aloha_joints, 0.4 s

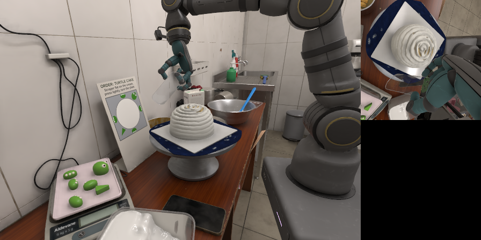R joints 6 12 -9 77 16 100 129, 455 -30 1091, 41 57 -72, -70 -31 -64, 23, tips 13 15 91, 14 64 91, 5 38 52. Torso joints 488. Base. Camera 324 469 1182, 20 -91 -35, -98 -20 -3
[0.110, 0.210, -0.158, 1.346, 0.272, 1.750, 2.259, 0.29, 0.013, 0.015, 0.091, 0.014, 0.064, 0.091, 0.005, 0.038, 0.052, 0.488, 0.000, 0.000, 0.000]

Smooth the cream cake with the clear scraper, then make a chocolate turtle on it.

[0.090, 0.126, -0.186, 1.553, 0.459, 1.620, 2.778, 0.10, 0.013, 0.022, 0.089, 0.015, 0.057, 0.089, 0.005, 0.038, 0.052, 0.488, 0.000, 0.000, 0.000]
